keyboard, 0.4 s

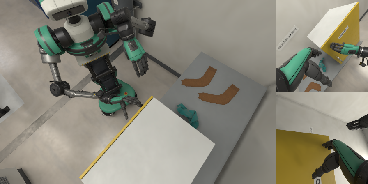R -63 719 199, 59 12 -80, 70 -55 45, 96, tips 15 -12 123, 21 106 124, 4 106 125, -13 107 122, -28 104 102. L -48 552 384, 0 100 0, -48 0 87, 96, tips 15 12 123, 21 -106 124, 4 -106 125, -13 -107 122, -28 -104 102. Base. Camera 1993, -5 91 40, 100 5 0

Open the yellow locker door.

R> d5 f68 w13 i44 e5 l19
